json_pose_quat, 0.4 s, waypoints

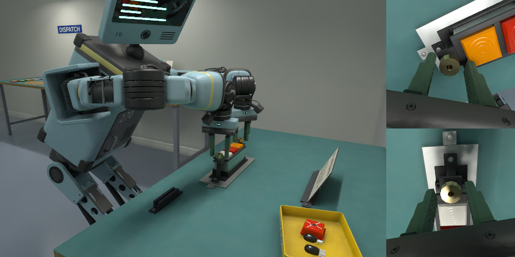R 498 -127 100, 0 -2 -100, -100 7 0, 39. L 544 58 99, 0 0 -100, -78 -62 0, 39. Base. Camera 668 -997 442, -28 92 -28, 96 29 0
{"right": {"position": [0.498, -0.127, 0.100], "rotation": [0.005, 0.683, -0.730, 0.007], "gripper": 0.039}, "left": {"position": [0.544, 0.058, 0.099], "rotation": [0.001, 0.900, -0.435, 0.002], "gripper": 0.039}, "base": [0.000, 0.000, 0.000]}

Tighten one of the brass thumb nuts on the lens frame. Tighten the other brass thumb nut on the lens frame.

{"right": {"position": [0.497, -0.128, 0.100], "rotation": [0.007, 0.843, -0.538, 0.006]}, "left": {"rotation": [-0.001, 0.980, -0.198, 0.002]}}
